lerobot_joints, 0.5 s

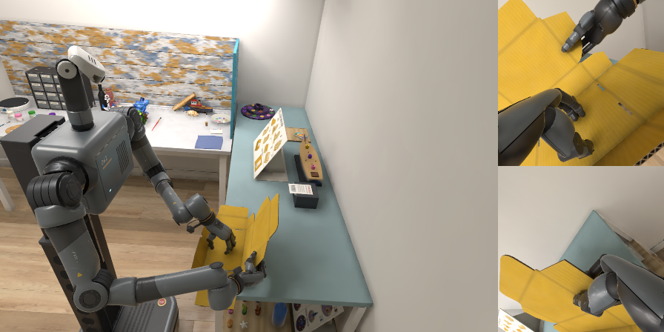R joints 14 24 -15 86 87 -42 49, 626 -88 970, 5 100 0, 88 -5 -48, 0, tips 16 37 123, 24 50 125, 6 52 124, -13 55 120. L joints 10 16 -51 104 -8 -75 51, 478 4 883, -5 0 -100, -99 11 5, 46, tips 17 -17 124, 26 -77 125, 6 -80 125, -15 -78 121. Torso joints 773. Base. Camera 576 -792 1838, -1 83 -56, 100 5 7
{"right_j1.pos": 14.1, "right_j2.pos": 24.1, "right_j3.pos": -15.0, "right_j4.pos": 86.2, "right_j5.pos": 87.0, "right_j6.pos": -41.9, "right_j7.pos": 49.1, "right_grip.pos": 0, "right_thumb_x.pos": 16.4, "right_thumb_y.pos": 37.4, "right_thumb_z.pos": 123.0, "right_index_x.pos": 23.7, "right_index_y.pos": 49.6, "right_index_z.pos": 124.5, "right_middle_x.pos": 5.6, "right_middle_y.pos": 52.1, "right_middle_z.pos": 123.8, "right_ring_x.pos": -13.3, "right_ring_y.pos": 54.5, "right_ring_z.pos": 119.7, "left_j1.pos": 10.0, "left_j2.pos": 15.6, "left_j3.pos": -50.6, "left_j4.pos": 104.1, "left_j5.pos": -8.2, "left_j6.pos": -74.9, "left_j7.pos": 51.1, "left_grip.pos": 47, "left_thumb_x.pos": 16.6, "left_thumb_y.pos": -16.5, "left_thumb_z.pos": 123.5, "left_index_x.pos": 26.3, "left_index_y.pos": -77.0, "left_index_z.pos": 124.9, "left_middle_x.pos": 5.6, "left_middle_y.pos": -80.2, "left_middle_z.pos": 125.1, "left_ring_x.pos": -15.3, "left_ring_y.pos": -77.7, "left_ring_z.pos": 121.2, "t1.pos": 773.4, "forward.pos": 0.0, "left.pos": 0.0, "turn_left.pos": 0.0}

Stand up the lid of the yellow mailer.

{"right_j1.pos": 17.2, "right_j2.pos": 23.2, "right_j3.pos": -14.9, "right_j4.pos": 81.9, "right_j5.pos": 89.2, "right_j6.pos": -44.0, "right_j7.pos": 46.1, "right_grip.pos": 0, "right_thumb_x.pos": 22.9, "right_thumb_y.pos": 70.7, "right_thumb_z.pos": 106.0, "right_index_x.pos": 21.7, "right_index_y.pos": 27.3, "right_index_z.pos": 112.6, "right_middle_x.pos": 5.6, "right_middle_y.pos": 44.0, "right_middle_z.pos": 119.5, "right_ring_x.pos": -13.3, "right_ring_y.pos": 52.7, "right_ring_z.pos": 119.0, "left_j1.pos": 11.5, "left_j2.pos": 19.2, "left_j3.pos": -47.4, "left_j4.pos": 104.3, "left_j5.pos": -2.7, "left_j6.pos": -70.6, "left_j7.pos": 45.5, "left_grip.pos": 65, "left_thumb_x.pos": 16.6, "left_thumb_y.pos": -7.2, "left_thumb_z.pos": 123.4, "left_index_x.pos": 27.6, "left_index_y.pos": -86.3, "left_index_z.pos": 125.1, "left_middle_x.pos": 5.6, "left_middle_y.pos": -86.4, "left_middle_z.pos": 124.7, "left_ring_x.pos": -15.9, "left_ring_y.pos": -85.5, "left_ring_z.pos": 121.2, "t1.pos": 773.7, "forward.pos": 0.1, "left.pos": 0.0, "turn_left.pos": 0.0}
